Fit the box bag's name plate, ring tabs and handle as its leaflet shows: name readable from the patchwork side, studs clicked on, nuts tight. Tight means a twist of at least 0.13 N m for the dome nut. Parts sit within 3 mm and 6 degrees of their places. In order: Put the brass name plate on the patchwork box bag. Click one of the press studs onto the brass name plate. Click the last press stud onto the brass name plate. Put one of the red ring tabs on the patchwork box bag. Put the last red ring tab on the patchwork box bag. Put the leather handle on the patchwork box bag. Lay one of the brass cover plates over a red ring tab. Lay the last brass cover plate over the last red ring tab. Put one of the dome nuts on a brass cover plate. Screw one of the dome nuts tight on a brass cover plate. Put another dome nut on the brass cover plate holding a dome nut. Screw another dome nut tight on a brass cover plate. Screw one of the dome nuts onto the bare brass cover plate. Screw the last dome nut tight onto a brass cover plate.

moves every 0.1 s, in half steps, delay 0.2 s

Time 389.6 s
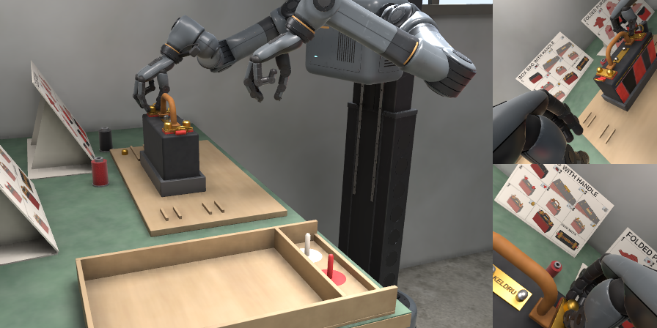C519 R436581613499600500407499463010t517534623i525562624m506559623r487542557e477561708 L512558540501600500600499503022t517473624i525434625m506434625r487459566e614549557

R498498499502558501500t500499500i500501500m500501500r500499501
R500498500502478501500t500499500i500502500m500502500
R501496503503412499500t500499499m500502499e485490572
R499496506500388500500t500499499i500503500m500502499
R500498504498384499500t500499499i500501499
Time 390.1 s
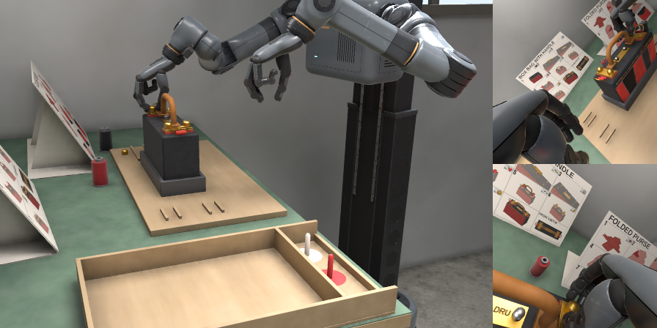C519 R436581612500600500402500481014t516531623i525563625m506561624r487542557e478561703 L512559540501600500600499503022t517473624i525434625m506434625r487459566e614549557

R500500500499384497500
R498502499501386498500t500501500i500497499m500499500
R496502500498390499500i500497500
R497500501496408498500t500501502i500498501m500499502r500499509
R500498500496450498500t500501501i500503501m500498502
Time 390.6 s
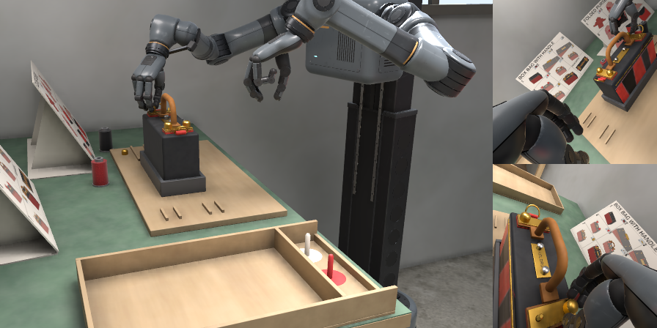C519 R436581613499600502470502405017t516530622i525565624m506563623r487542557e474555717 L512559540501600500600499503022t517473624i525434625m506434625r487459566e614549557

Rt500502501m500497501r500499508
R502500501500498500500t501508498i500494499m500496499r500500502
Rt502518494i499488497m500493496r500500498
Rt502515495r500500497
R500500500501518498500t502512496i500494498m500495497r500500497
